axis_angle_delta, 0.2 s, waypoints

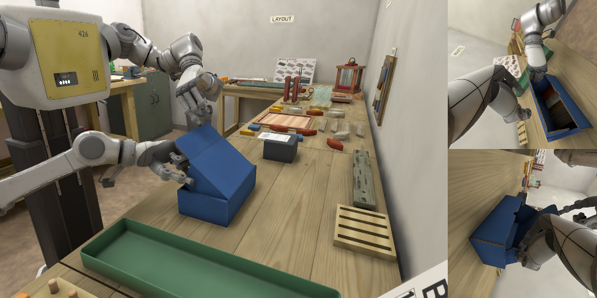R 596 -91 105, 91 5 -42, 0 99 12, 0, tips 16 33 133, 20 45 131, 7 48 67, -11 47 60. L 557 28 217, 52 1 -85, -11 99 -6, 23, tips 14 -23 134, 17 -78 136, 7 -47 80, -11 -43 71. Base. Camera 903 -572 407, -39 84 -37, 90 43 0

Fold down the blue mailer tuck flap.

right position: 0.0 -0.1 -0.2; rotation: 0.40 0.91 -0.10 0.7; gripper: 0.0; thumb: 0.2 3.6 -1.6; index: 0.6 -2.8 -2.1; middle: 0.0 0.0 0.1; ring: 0.0 0.0 0.0
left position: 0.1 -4.6 -0.5; rotation: -1.00 0.03 0.04 0.3; gripper: 2.3; thumb: 0.0 -0.1 0.0; index: 0.0 0.1 0.0; middle: 0.0 0.0 0.0; ring: 0.0 0.0 0.0
base: 0.0 0.0 0.0
